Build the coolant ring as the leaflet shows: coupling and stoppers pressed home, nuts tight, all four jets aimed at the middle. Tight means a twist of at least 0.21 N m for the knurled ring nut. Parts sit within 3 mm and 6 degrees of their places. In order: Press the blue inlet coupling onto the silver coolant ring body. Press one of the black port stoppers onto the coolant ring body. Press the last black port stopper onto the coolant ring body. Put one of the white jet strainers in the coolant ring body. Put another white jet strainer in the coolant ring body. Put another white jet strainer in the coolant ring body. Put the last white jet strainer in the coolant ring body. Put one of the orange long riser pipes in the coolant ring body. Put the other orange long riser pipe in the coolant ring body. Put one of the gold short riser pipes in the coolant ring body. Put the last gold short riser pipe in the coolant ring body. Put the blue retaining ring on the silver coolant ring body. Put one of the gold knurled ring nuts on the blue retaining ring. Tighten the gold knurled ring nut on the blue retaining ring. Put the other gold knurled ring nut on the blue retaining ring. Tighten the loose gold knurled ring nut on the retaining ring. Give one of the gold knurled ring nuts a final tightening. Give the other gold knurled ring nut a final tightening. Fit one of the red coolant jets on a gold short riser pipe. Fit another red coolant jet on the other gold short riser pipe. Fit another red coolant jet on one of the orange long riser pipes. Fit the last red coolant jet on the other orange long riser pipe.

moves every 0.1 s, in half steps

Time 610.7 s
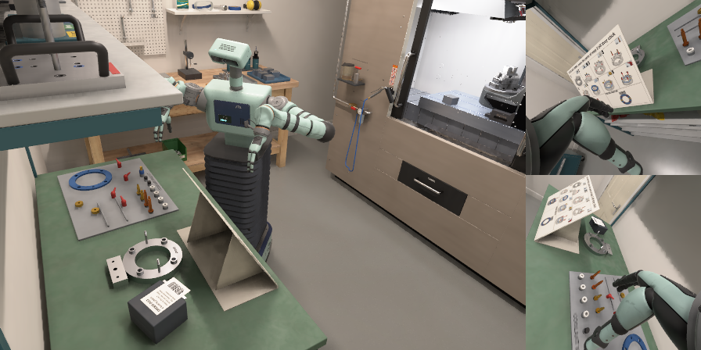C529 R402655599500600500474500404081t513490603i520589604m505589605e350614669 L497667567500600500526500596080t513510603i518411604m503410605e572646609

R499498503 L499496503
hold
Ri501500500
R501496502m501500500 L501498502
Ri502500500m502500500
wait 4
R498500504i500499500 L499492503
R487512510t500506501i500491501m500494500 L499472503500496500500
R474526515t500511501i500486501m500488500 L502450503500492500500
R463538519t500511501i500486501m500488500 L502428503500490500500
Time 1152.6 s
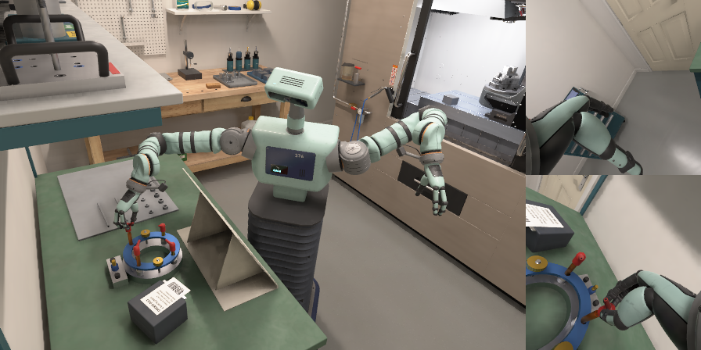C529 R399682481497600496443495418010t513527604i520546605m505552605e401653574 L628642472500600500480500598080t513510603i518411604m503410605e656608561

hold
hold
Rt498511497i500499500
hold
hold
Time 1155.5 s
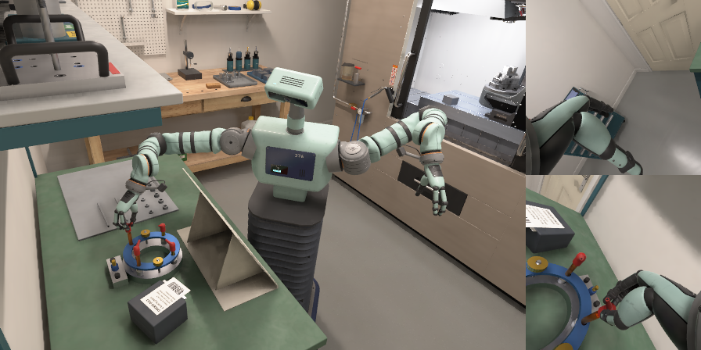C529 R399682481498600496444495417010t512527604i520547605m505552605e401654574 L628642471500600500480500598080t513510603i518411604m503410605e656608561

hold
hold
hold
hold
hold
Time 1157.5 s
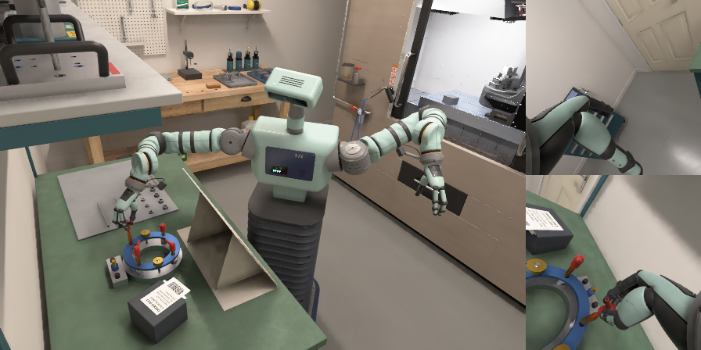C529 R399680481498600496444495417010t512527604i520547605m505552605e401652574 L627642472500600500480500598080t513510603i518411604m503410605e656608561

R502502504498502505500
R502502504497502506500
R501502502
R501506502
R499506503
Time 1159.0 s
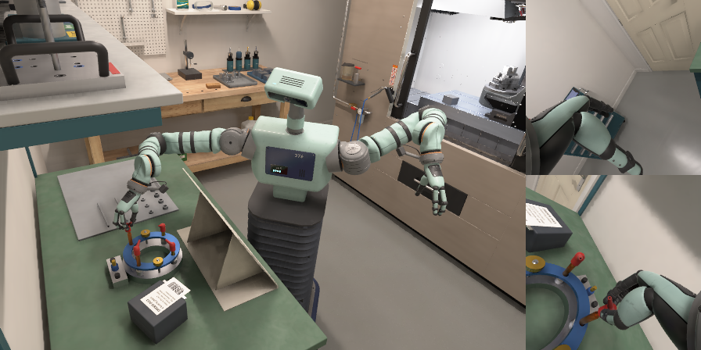C529 R399682481494600494443492418009t513527604i520546605m504553605e401653575 L627642472500600500480500598080t513510603i518411604m503410605e656608561

R501498502
hold
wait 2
R502490504
R502486504
R501488502
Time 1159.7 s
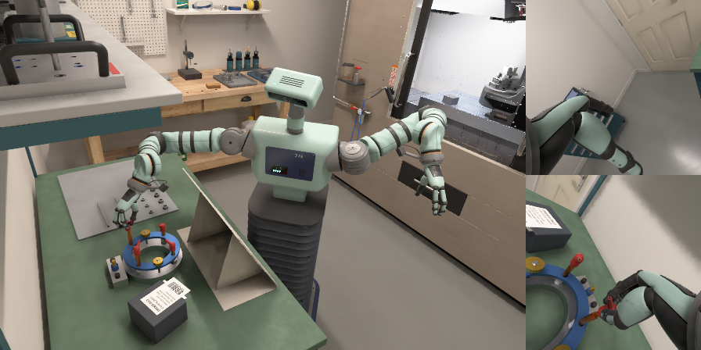C529 R399681481494600494443492418009t513527604i520546605m504553605e401653575 L627642472500600500480500598080t513510603i518411604m503410605e656608561

R501494502500502500500
hold
hold
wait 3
R501498502499498503500
R504498503499496507500
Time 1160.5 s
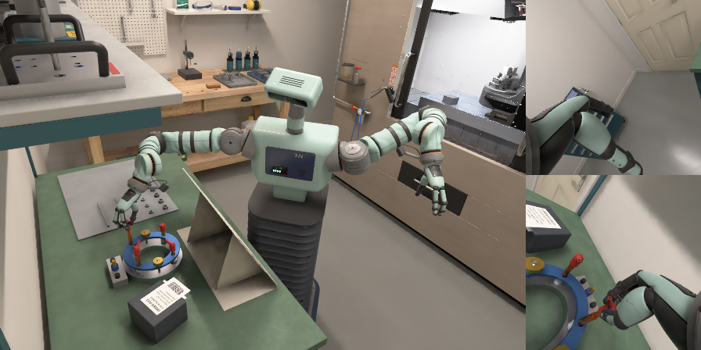C529 R399681481493600494443491418009t513527604i520546605m504553605e401652575 L627642472500600500480500598080t513510603i518411604m503410605e656608561

R504498503499496510500
R504500503497496511500
R505500504496496509500
R505498504498496508500
R504500503499496507500t498511496i500499499
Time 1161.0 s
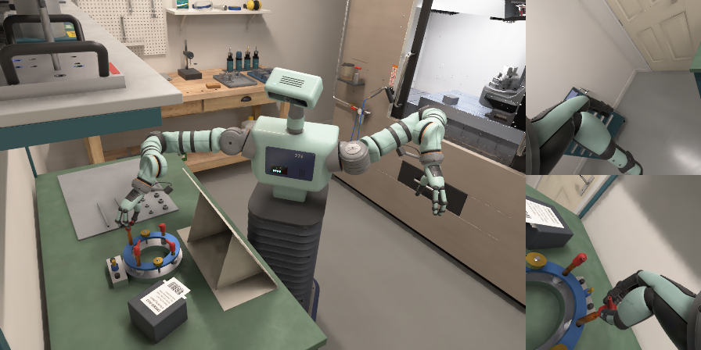C529 R400681481484598491448484416009t513527604i520546605m504553605e401653576 L627642472500600500480500598080t513510603i518411604m503410605e656608561

R503504501
R501506502
R499506503
R499506503
R501504502
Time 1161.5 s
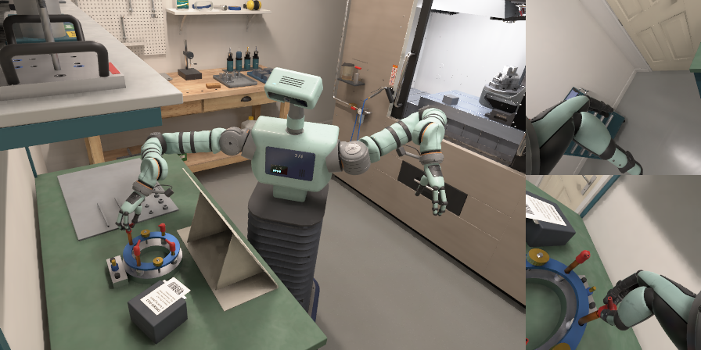C529 R400684481483598491448484416010t512527603i520546604m505553605e401654577 L627642472500600500480500598080t513510603i518411604m503410605e656608561

R501504502
R501506502
R501504502
hold
hold
hold
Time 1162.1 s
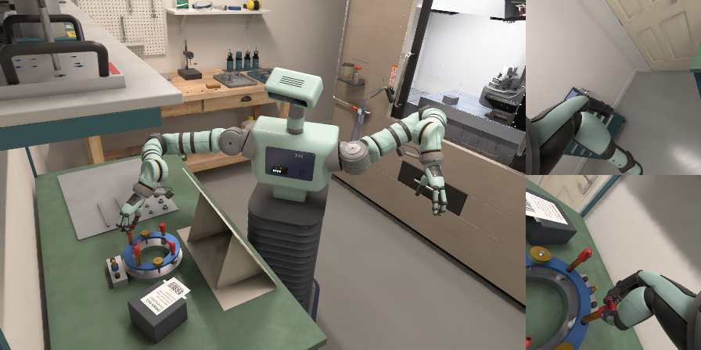C529 R400685481483598491448484416010t512527603i520546604m505553605e401655577 L627642472500600500480500598080t513510603i518411604m503410605e656608561

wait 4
Rt500505499i500499500m500494498
Rt501500500i500501500m500499500
Rt500499500m500501500
Rt500499500i500502500m500502500
Rt499498500i500503500m500502500
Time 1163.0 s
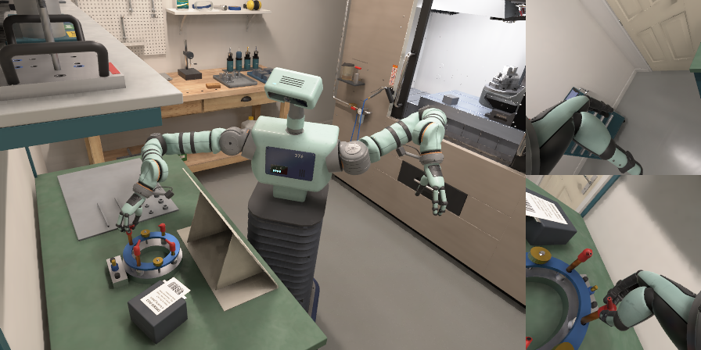C529 R400685481483598491448484416013t512525604i520547604m504554605e401655577 L627642472500600500480500598080t513510603i518411604m503410605e656608561

Rt499497500i500503500m500503500
Rt500491500i500513500m500508499
Ri500513501m500507500
Rm501505500
hold
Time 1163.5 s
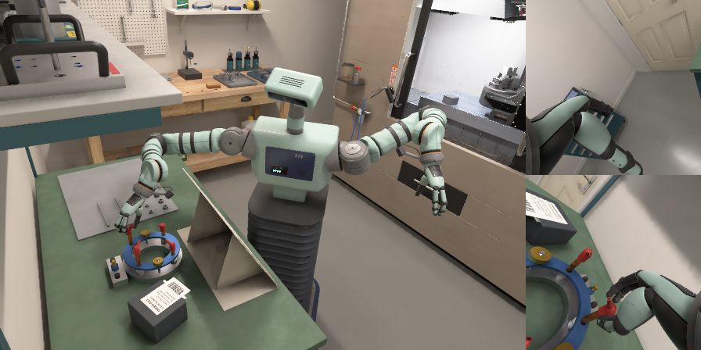C529 R400685481483598491448484416032t512517604i520561605m505562605e401655577 L627642472500600500480500598080t513510603i518411604m503410605e656608561

hold
Rt500499501i500501500
R501490502
R501480502
R501470502
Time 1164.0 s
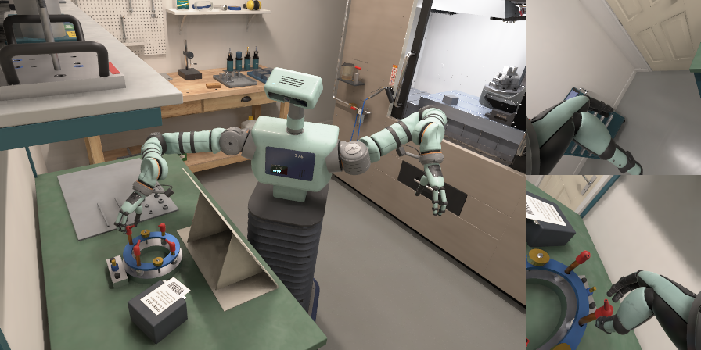C529 R400683481483598491448484416034t512516605i520562605m505562605e401654576 L627642472500600500480500598080t513510603i518411604m503410605e656608561

R501462502
R499462503
R501468502
R501476502
hold
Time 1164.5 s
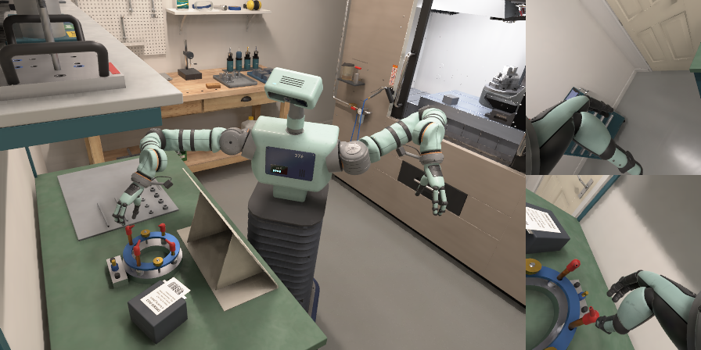C529 R400675481483598491448484416034t512516605i520562605m505562605e400650576 L627642472500600500480500598080t513510603i518411604m503410605e656608561

hold
hold
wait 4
R501484502t501495500i500505500m500505500
R501472502t501490500i500511500m500511500
R502466504t500488500i500512500m500513500
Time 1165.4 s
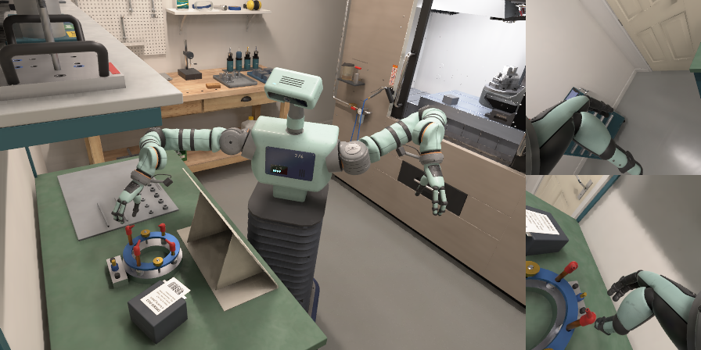C529 R400672481483598491448484416042t513512605i520567606m506567605e400648575 L627642472500600500480500598080t513510603i518411604m503410605e656608561

R500466504m500509500
R499468503
R501476502
R501484502
hold
